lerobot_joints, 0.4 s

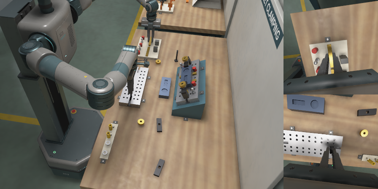R joints 94 32 -99 121 -91 83 -89, 495 -106 931, 0 0 -100, -4 -100 0, 13. L joints 99 71 -112 109 -92 77 -51, 522 459 889, 0 0 -100, 100 2 0, 15. Torso joints 699. Base. Camera 720 -1077 1936, -11 68 -72, 98 17 1
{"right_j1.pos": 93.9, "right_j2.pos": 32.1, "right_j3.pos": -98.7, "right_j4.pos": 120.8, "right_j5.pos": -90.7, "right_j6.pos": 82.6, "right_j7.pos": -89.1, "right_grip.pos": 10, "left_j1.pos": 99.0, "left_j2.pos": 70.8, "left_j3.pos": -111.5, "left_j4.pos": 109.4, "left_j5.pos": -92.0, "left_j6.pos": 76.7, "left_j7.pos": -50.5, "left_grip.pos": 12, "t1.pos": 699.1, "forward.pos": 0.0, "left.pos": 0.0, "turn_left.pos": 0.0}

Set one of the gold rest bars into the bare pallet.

{"right_j1.pos": 93.8, "right_j2.pos": 32.0, "right_j3.pos": -98.8, "right_j4.pos": 120.6, "right_j5.pos": -90.8, "right_j6.pos": 82.5, "right_j7.pos": -89.2, "right_grip.pos": 18, "left_j1.pos": 104.2, "left_j2.pos": 69.9, "left_j3.pos": -109.8, "left_j4.pos": 112.1, "left_j5.pos": -88.3, "left_j6.pos": 82.1, "left_j7.pos": -48.0, "left_grip.pos": 0, "t1.pos": 702.0, "forward.pos": -0.1, "left.pos": 0.1, "turn_left.pos": 0.0}
